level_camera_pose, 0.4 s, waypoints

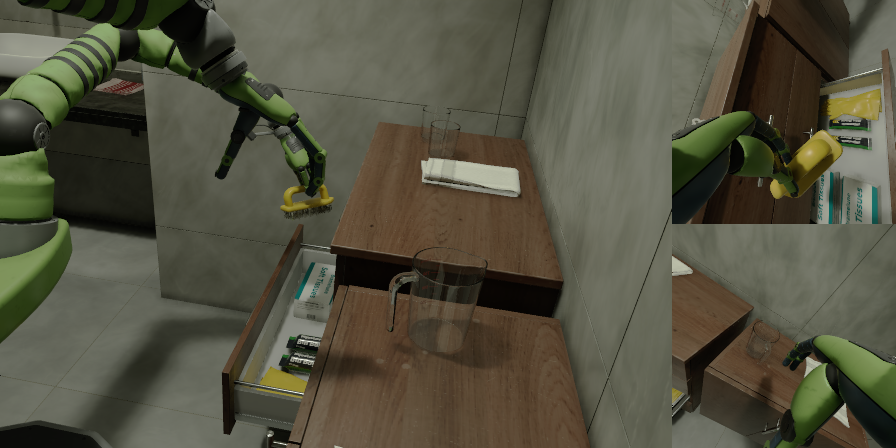R -77 363 803, 0 100 0, 98 0 -18, 118, tips 15 -28 141, 23 110 144, 6 110 144. L -35 673 1461, 25 90 36, -58 -16 80, 19, tips 15 -25 147, 23 -59 144, 6 -59 143. Camera 1169, 3 47 88, 100 -7 0
R481591451500600500598500482118t500500500i500500500m500500500 L491668615525590536442484580019t500500500i500500500m500500500

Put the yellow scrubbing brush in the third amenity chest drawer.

R481612451 L491689615525590536442484580004t503469497i497519492m499509497
